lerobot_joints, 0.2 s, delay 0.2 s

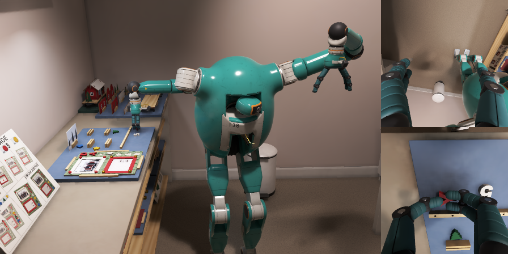R joints -58 -5 76 114 -107 95 108, -249 -499 30, 2 0 -100, 99 -13 2, 4, tips 0 -11 131, 12 10 131, -12 9 132. L joints -53 107 107 123 -55 109 -41, 268 348 335, 0 0 -100, 0 -100 0, 126, tips 0 75 145, 12 -74 147, -12 -74 147. Torso joints 445. Base. Camera 1666 -434 745, -93 11 -35, 13 99 -3
{"right_j1.pos": -57.9, "right_j2.pos": -4.9, "right_j3.pos": 76.5, "right_j4.pos": 114.4, "right_j5.pos": -107.2, "right_j6.pos": 94.6, "right_j7.pos": 108.4, "right_grip.pos": 3, "right_thumb_x.pos": 0.0, "right_thumb_y.pos": -11.4, "right_thumb_z.pos": 130.6, "right_index_x.pos": 11.5, "right_index_y.pos": 9.8, "right_index_z.pos": 131.3, "right_middle_x.pos": -11.5, "right_middle_y.pos": 9.2, "right_middle_z.pos": 131.7, "left_j1.pos": -53.3, "left_j2.pos": 106.7, "left_j3.pos": 107.5, "left_j4.pos": 123.3, "left_j5.pos": -54.8, "left_j6.pos": 108.8, "left_j7.pos": -40.6, "left_grip.pos": 100, "left_thumb_x.pos": 0.0, "left_thumb_y.pos": 75.1, "left_thumb_z.pos": 145.5, "left_index_x.pos": 11.5, "left_index_y.pos": -74.1, "left_index_z.pos": 146.5, "left_middle_x.pos": -11.5, "left_middle_y.pos": -74.1, "left_middle_z.pos": 146.5, "t1.pos": 444.6, "forward.pos": 0.0, "left.pos": 0.0, "turn_left.pos": 0.0}

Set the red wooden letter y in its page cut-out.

{"right_j1.pos": -58.7, "right_j2.pos": 0.8, "right_j3.pos": 76.5, "right_j4.pos": 117.5, "right_j5.pos": -104.5, "right_j6.pos": 96.4, "right_j7.pos": 106.3, "right_grip.pos": 0, "right_thumb_x.pos": 0.0, "right_thumb_y.pos": -3.4, "right_thumb_z.pos": 125.3, "right_index_x.pos": 11.5, "right_index_y.pos": 2.7, "right_index_z.pos": 127.1, "right_middle_x.pos": -11.5, "right_middle_y.pos": 1.2, "right_middle_z.pos": 127.4, "left_j1.pos": -53.3, "left_j2.pos": 106.8, "left_j3.pos": 107.5, "left_j4.pos": 123.3, "left_j5.pos": -54.8, "left_j6.pos": 108.8, "left_j7.pos": -40.5, "left_grip.pos": 100, "left_thumb_x.pos": 0.0, "left_thumb_y.pos": 75.1, "left_thumb_z.pos": 145.5, "left_index_x.pos": 11.5, "left_index_y.pos": -74.1, "left_index_z.pos": 146.5, "left_middle_x.pos": -11.5, "left_middle_y.pos": -74.1, "left_middle_z.pos": 146.5, "t1.pos": 444.6, "forward.pos": 0.0, "left.pos": 0.0, "turn_left.pos": 0.0}
